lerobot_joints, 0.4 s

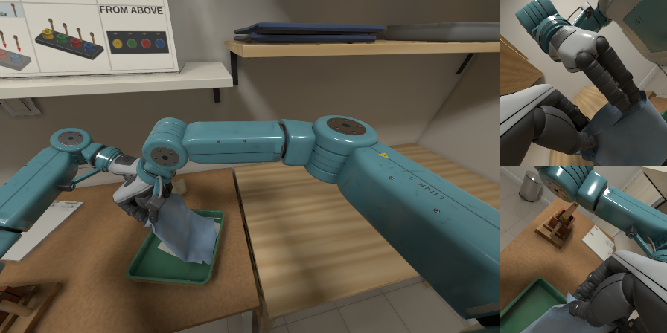R joints 103 0 -89 84 86 -55 12, 457 167 215, 0 0 -100, 27 96 0, 0, tips 15 36 124, 20 48 125, 4 47 125. L joints 74 32 -44 66 118 -94 -73, 534 147 214, -12 -41 -90, 24 87 -43, 0, tips 16 -38 126, 21 -53 126, 5 -49 126. Torso joints 245. Base. Head -12 38. Camera 178 -18 552, 77 -16 -62, -21 -98 0
{"right_j1.pos": 103.4, "right_j2.pos": -0.1, "right_j3.pos": -88.7, "right_j4.pos": 83.7, "right_j5.pos": 86.0, "right_j6.pos": -55.1, "right_j7.pos": 11.9, "right_grip.pos": 0, "right_thumb_x.pos": 14.9, "right_thumb_y.pos": 35.8, "right_thumb_z.pos": 124.1, "right_index_x.pos": 20.4, "right_index_y.pos": 48.4, "right_index_z.pos": 124.6, "right_middle_x.pos": 3.8, "right_middle_y.pos": 46.8, "right_middle_z.pos": 125.1, "left_j1.pos": 73.9, "left_j2.pos": 32.0, "left_j3.pos": -44.3, "left_j4.pos": 65.9, "left_j5.pos": 118.2, "left_j6.pos": -93.9, "left_j7.pos": -73.5, "left_grip.pos": 0, "left_thumb_x.pos": 16.2, "left_thumb_y.pos": -37.7, "left_thumb_z.pos": 125.5, "left_index_x.pos": 21.1, "left_index_y.pos": -52.8, "left_index_z.pos": 126.2, "left_middle_x.pos": 4.9, "left_middle_y.pos": -49.0, "left_middle_z.pos": 126.1, "t1.pos": 245.4, "forward.pos": 0.0, "left.pos": 0.0, "turn_left.pos": 0.0, "pan.pos": -12.0, "tilt.pos": 38.1}

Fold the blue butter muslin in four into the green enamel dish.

{"right_j1.pos": 103.8, "right_j2.pos": -0.1, "right_j3.pos": -88.7, "right_j4.pos": 84.9, "right_j5.pos": 85.5, "right_j6.pos": -55.3, "right_j7.pos": 13.5, "right_grip.pos": 0, "right_thumb_x.pos": 18.5, "right_thumb_y.pos": 64.8, "right_thumb_z.pos": 110.8, "right_index_x.pos": 19.2, "right_index_y.pos": 30.6, "right_index_z.pos": 115.4, "right_middle_x.pos": 5.2, "right_middle_y.pos": 36.5, "right_middle_z.pos": 119.1, "left_j1.pos": 73.7, "left_j2.pos": 32.8, "left_j3.pos": -44.2, "left_j4.pos": 68.1, "left_j5.pos": 118.3, "left_j6.pos": -93.9, "left_j7.pos": -72.3, "left_grip.pos": 0, "left_thumb_x.pos": 19.3, "left_thumb_y.pos": -72.9, "left_thumb_z.pos": 108.8, "left_index_x.pos": 18.9, "left_index_y.pos": -29.9, "left_index_z.pos": 115.2, "left_middle_x.pos": 5.0, "left_middle_y.pos": -36.5, "left_middle_z.pos": 118.8, "t1.pos": 245.4, "forward.pos": 0.0, "left.pos": -0.2, "turn_left.pos": 0.0, "pan.pos": -12.1, "tilt.pos": 38.1}
